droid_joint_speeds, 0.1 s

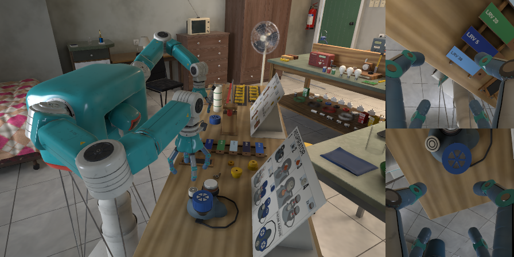R joints 78 49 -59 111 92 -99 138, 413 -155 236, 0 1 -100, 49 -87 -1, 79, tips 0 -46 123, 47 0 123, 0 46 123, -46 0 123. L joints 49 111 -61 132 -82 68 34, 289 442 180, 0 -2 -100, 100 -2 0, 83, tips 0 49 123, 49 0 123, 0 -48 123, -49 0 123. Torso joints 455. Base. Camera 613 -804 707, -25 86 -44, 96 27 -2

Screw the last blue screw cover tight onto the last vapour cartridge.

[-0.29, 0.70, 0.22, 0.73, 0.14, 0.06, -0.88, 0.38, 0.000, 0.000, 0.000, 0.000, 0.000, 0.000, 0.000, 0.000, 0.000, 0.000, 0.000, 0.000, -0.29, 0.38, -0.40, -0.41, 0.19, -0.55, -0.21, 0.33, 0.000, 0.000, 0.000, 0.000, 0.000, 0.000, 0.000, 0.000, 0.000, 0.000, 0.000, 0.000, 0.002, 0.000, 0.000, 0.00]
